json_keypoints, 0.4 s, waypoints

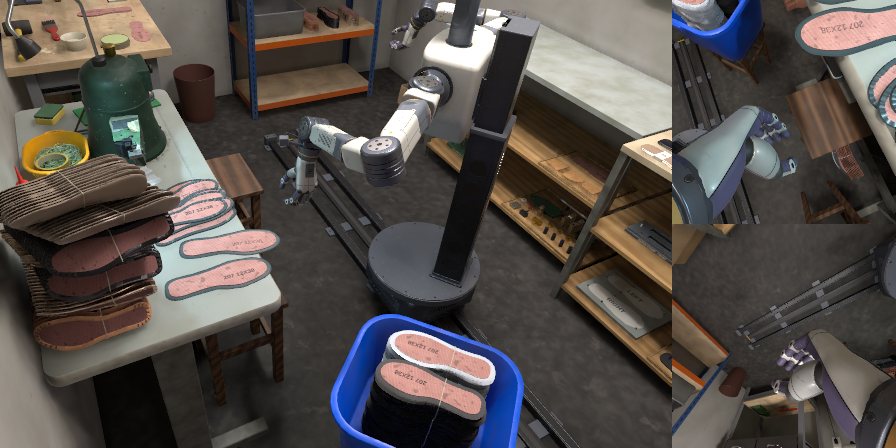R 446 -571 885, 91 -26 -31, -30 8 -95, 21, tips 15 29 124, 21 65 126, 4 65 126, -13 66 122, -28 67 109. L 372 471 754, 62 0 -78, 68 -50 54, 33, tips 15 -24 124, 21 -71 125, 4 -73 125, -13 -75 122, -28 -76 109. Base. Camera -267 1540 1706, 30 -70 -65, -89 -45 6
{"right": {"points": [335.8, -540.6, 922.2, 451.8, -573.0, 904.1, 439.4, -569.6, 865.1], "thumb": [15.0, 28.7, 124.4], "index": [21.0, 64.8, 125.6], "middle": [3.9, 64.8, 125.6], "ring": [-12.7, 65.6, 121.9], "little": [-27.8, 67.4, 109.3]}, "left": {"points": [297.5, 470.6, 847.3, 390.4, 457.6, 767.8, 354.5, 484.0, 739.2], "thumb": [15.3, -24.2, 123.8], "index": [21.1, -71.0, 125.0], "middle": [4.1, -73.4, 125.3], "ring": [-12.7, -75.1, 121.5], "little": [-27.6, -76.5, 109.3]}, "base": [0.0, 0.0, 0.000]}

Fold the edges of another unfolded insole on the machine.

{"right": {"points": [335.7, -540.7, 922.2, 451.7, -573.0, 904.2, 439.3, -569.6, 865.0], "thumb": [14.7, 28.3, 124.3], "index": [21.1, 65.2, 125.2], "ring": [-12.8, 65.8, 121.8], "little": [-27.7, 67.6, 109.3]}, "left": {"points": [278.6, 441.5, 814.7, 368.4, 499.6, 752.8, 322.6, 500.3, 715.3], "thumb": [15.3, -19.7, 124.1], "index": [21.2, -73.6, 125.0], "middle": [4.0, -74.2, 125.4], "ring": [-12.7, -74.9, 121.5], "little": [-27.6, -77.1, 109.3]}, "base": [0.1, -0.2, 0.000]}
